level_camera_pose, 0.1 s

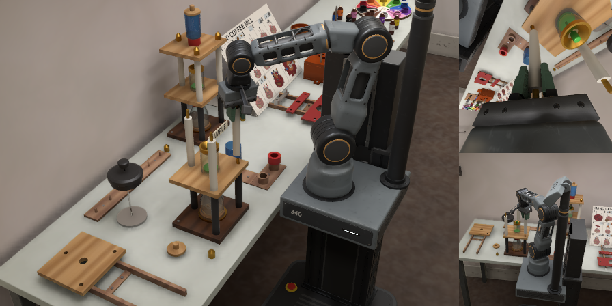R -4 829 1399, -7 98 16, -92 0 -40, 21. Base. Camera 2006, -1 57 82, 100 3 0
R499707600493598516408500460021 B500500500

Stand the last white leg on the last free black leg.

R500708599493598516408500461000
